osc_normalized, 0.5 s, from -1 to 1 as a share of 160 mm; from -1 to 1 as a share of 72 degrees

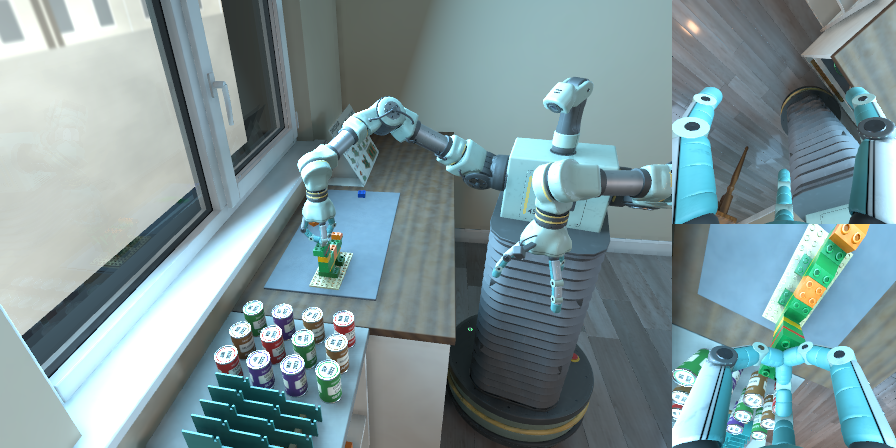R 444 -590 165, 0 -1 -100, -20 98 -1, 0, tips 0 -8 132, 6 3 133, -6 3 132. L 510 -15 241, 0 0 -100, 0 -100 0, 142, tips 0 82 147, 71 -41 147, -71 -41 147. Base. Camera 1325 -52 841, -75 -41 -51, -44 89 -7

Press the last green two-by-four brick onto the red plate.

[-0.002, -0.008, 0.126, 0.001, -0.003, 0.008, 1.00, 0.000, 0.000, 0.000, 0.000, 0.000, 0.000, 0.000, 0.000, 0.000, 0.004, -0.005, -0.003, 0.000, 0.000, 0.000, -1.00, 0.000, 0.000, 0.000, 0.000, 0.000, 0.000, 0.000, 0.000, 0.000, 0.000, 0.000, 0.000]
